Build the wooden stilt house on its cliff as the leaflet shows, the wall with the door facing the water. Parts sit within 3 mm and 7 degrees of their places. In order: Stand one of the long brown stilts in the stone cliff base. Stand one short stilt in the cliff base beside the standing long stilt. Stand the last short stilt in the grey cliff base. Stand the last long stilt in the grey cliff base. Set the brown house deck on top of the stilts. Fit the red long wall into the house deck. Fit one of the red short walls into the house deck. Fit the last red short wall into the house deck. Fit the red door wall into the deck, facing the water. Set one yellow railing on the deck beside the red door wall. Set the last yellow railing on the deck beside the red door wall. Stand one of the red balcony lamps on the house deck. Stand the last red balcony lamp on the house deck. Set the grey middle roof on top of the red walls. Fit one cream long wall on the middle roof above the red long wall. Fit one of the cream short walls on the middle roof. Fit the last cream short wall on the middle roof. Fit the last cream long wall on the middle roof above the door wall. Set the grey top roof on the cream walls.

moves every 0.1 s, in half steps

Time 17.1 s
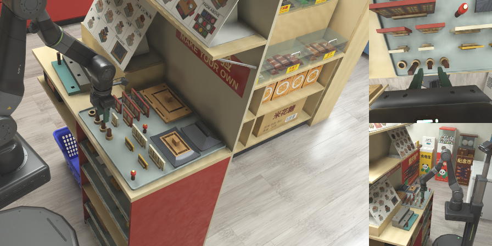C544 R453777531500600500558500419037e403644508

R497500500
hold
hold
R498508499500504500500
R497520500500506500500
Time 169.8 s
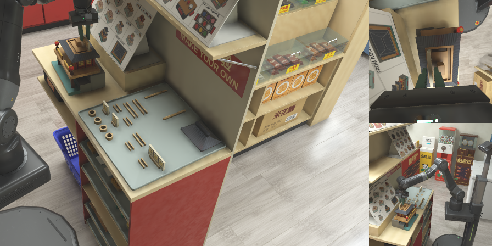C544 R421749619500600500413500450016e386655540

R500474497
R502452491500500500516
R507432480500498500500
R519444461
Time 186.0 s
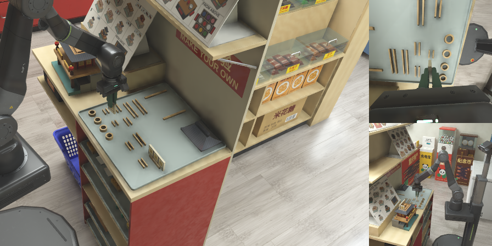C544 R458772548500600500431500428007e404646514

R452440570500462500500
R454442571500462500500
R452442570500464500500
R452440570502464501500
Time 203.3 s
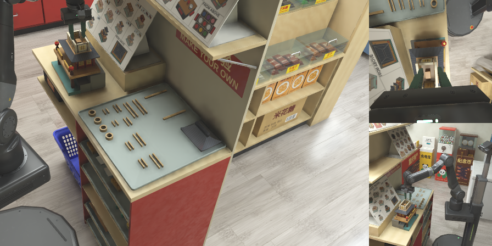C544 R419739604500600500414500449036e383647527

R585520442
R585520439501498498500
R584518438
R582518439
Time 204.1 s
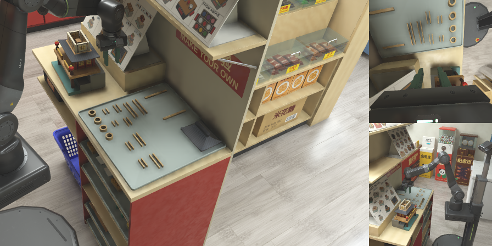C544 R457748579500600501415500448036e398647520

R584520443498498499500
R586520445
R587518446
R586518448
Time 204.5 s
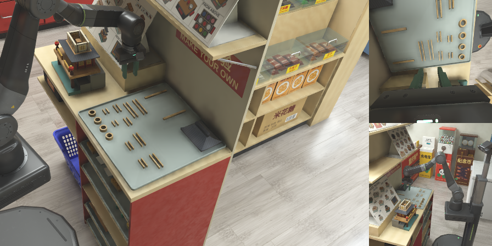C544 R477753567500600500415500447036e409650520

R587520449500498497500
R590520452
R589518453500498500500
R588518455500498500500
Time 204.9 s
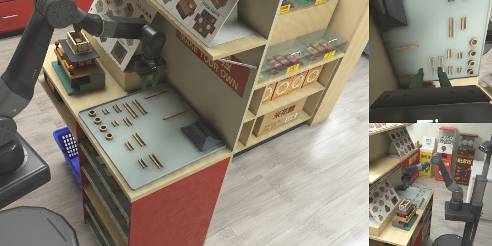C544 R497757556500600500416500445036e421656519

R589520456
R591520457
R591518457500498500500
R592518459
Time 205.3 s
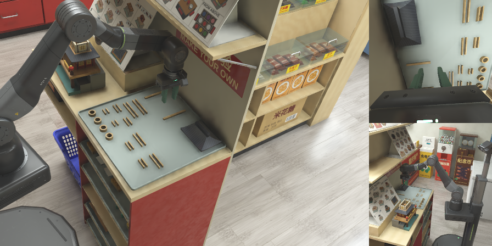C544 R518762547499600500417500445036e436665518

R592520459500498497500
R589520459500498497500
R589518459
R589520459
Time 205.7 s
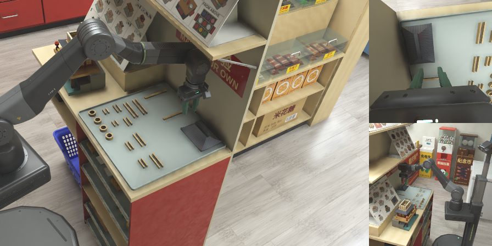C544 R539767537500600500417500444036e450679516

R582524461500498500500
R569528467
R541532480
R514532493
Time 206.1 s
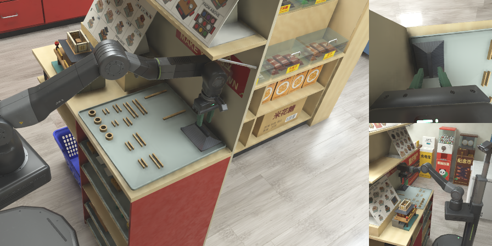C544 R552774532499600500418500443036e462695514

R500518500
R497504500
hold
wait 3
R496498502
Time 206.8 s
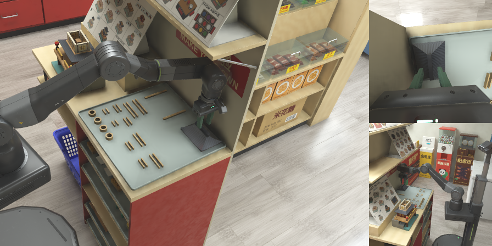C544 R552776532500600500418500443036e463696514

R493498505
hold
hold
hold
R497512500498498499500
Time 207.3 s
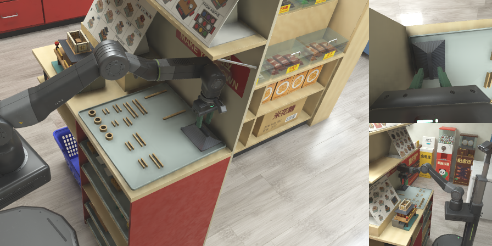C544 R551776532500600500418500443036e462695515

R497528500
R497534500
R497530500
R497518500
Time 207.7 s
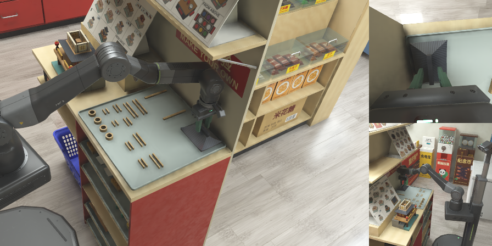C544 R551783532500600500418500442036e463698515

R497504500
hold
R497496500500500500464
hold
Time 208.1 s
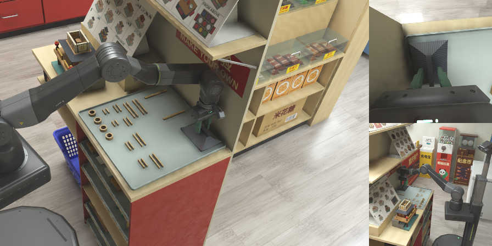C544 R551783532500600500418500442036e463698515

hold
hold
hold
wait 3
R494480500
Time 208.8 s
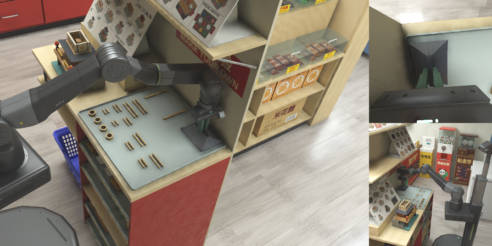C544 R551783532500600500418500442012e464698515

R487462502
R461450511
R431452522
R411454528500502500500
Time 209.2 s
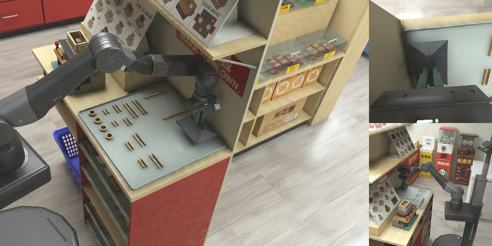C544 R543775535500600500418500442012e457687516

R403460532
R400462532500502500500
R400462532
R400462532
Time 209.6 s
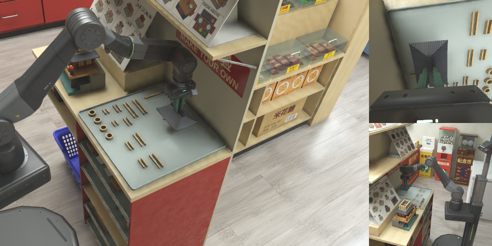C544 R522766542501600500418501443012e441669517

R401462531502502501500
R401462531
R400462532499502502500
R400462532499502502500
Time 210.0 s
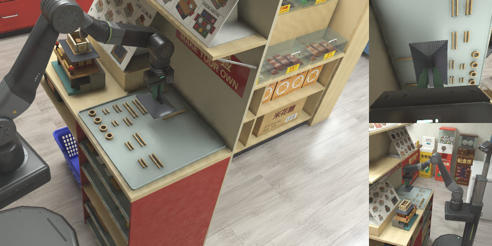C544 R500758549501600500417500445012e425656516

R400462532
R401462531500502500500
R401462531
R401464531
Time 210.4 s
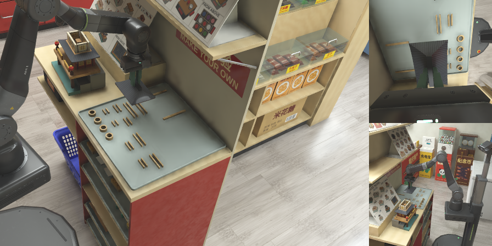C544 R478750556501600500416500446012e408648514

R402464533502502501500
R403462538
R406462540
R409462546500502500500
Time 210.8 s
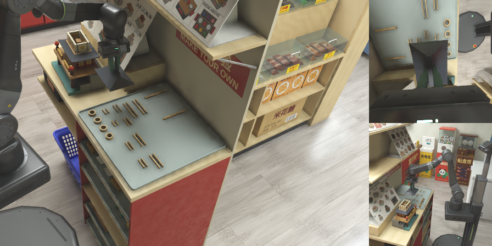C544 R457743565501600500416501446012e395642510

R414460552
R418460561502502501500
R425462567
R431462573
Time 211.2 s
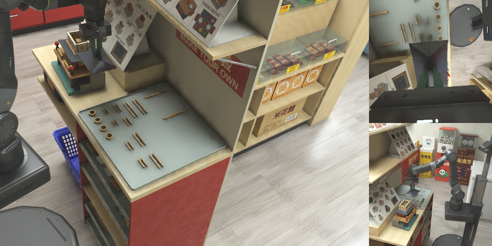C544 R439734578501600500415501448012e387641509

R436462579
R442462585500502500500
R446464586
R449464586502502501500
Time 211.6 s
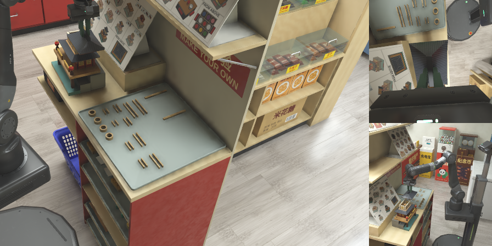C544 R426726597501600500414501449012e384643518

R450470584502502501500
R454494577
R462522565500502500500
R478536537
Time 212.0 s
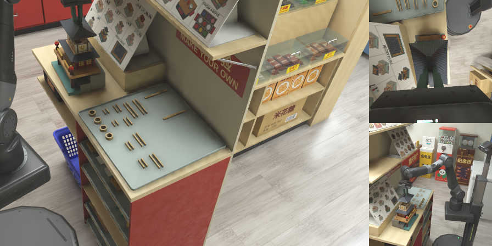C544 R415725614501600499413500450012e382648530

R494536510
R500520494
R500504494
hold
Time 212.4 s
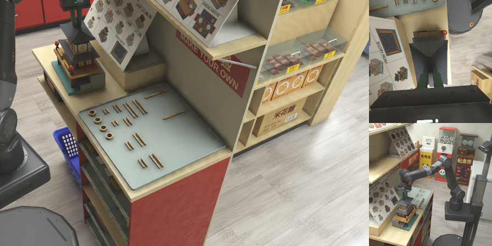C544 R415731616500600500413500450012e382649532

hold
hold
hold
R502496494
R504498493
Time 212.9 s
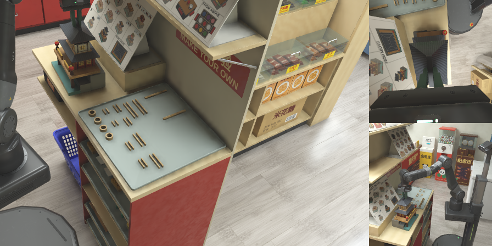C544 R415731616500600500413500450012e382649532

hold
hold
hold
R500504497
R500510497
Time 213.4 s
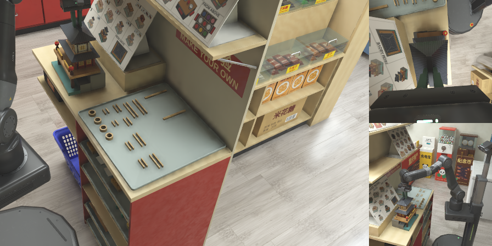C544 R415731616500600500413500450012e382649532

R500510497
R500508497
R500506494
R500504494
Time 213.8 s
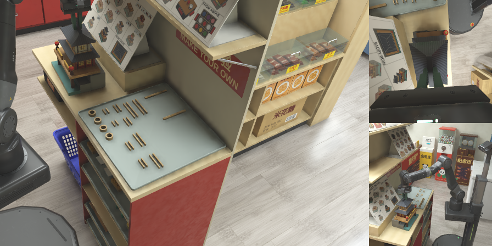C544 R415734616500600500413500450012e382650533

R500502497501500498500
R500502497
R500504497
R500504497
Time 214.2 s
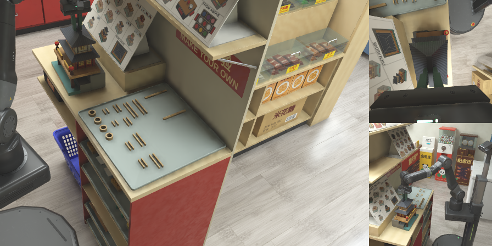C544 R415735616501600500413501450012e382650533

hold
hold
R500500497500500500510
R500500497500500500508
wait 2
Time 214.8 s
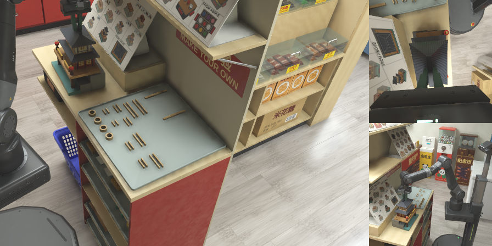C544 R415735616501600500413501450020e382650533

hold
hold
R501490496500500500530
R501476496
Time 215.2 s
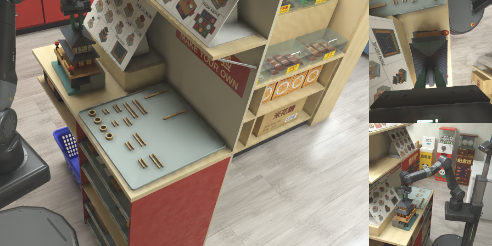C544 R415734615501600500413500450020e382650533

R492456493
R482440487
R463442475
R439466460
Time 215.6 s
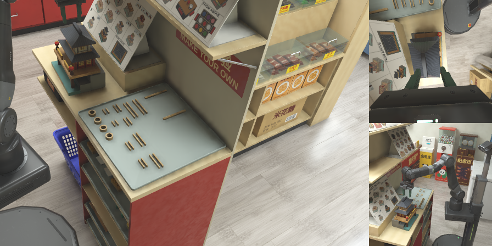C544 R409724612501600500413501450050e380647527

R422484450
R417492449
R420494451
R426496454
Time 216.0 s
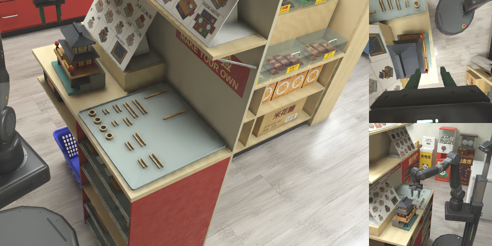C544 R391722602501600500413501450050e373641515

R439496460
R456498472
R475498483
hold
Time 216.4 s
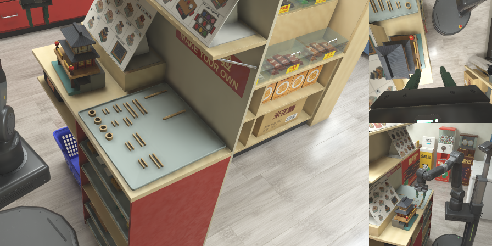C544 R382722596501600500413501450050e371639508

hold
hold
hold
hold
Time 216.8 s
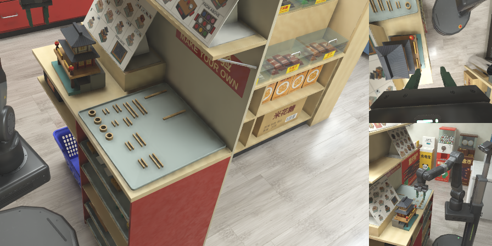C544 R383722597501600500413501450050e371639508

R501500498
hold
hold
hold
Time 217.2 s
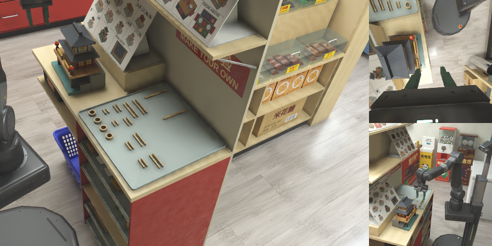C544 R383722597501600500413501450050e371639508

hold
hold
hold
hold
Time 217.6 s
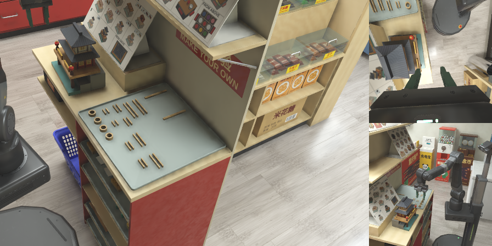C544 R383722597501600500413501450050e371639508

done
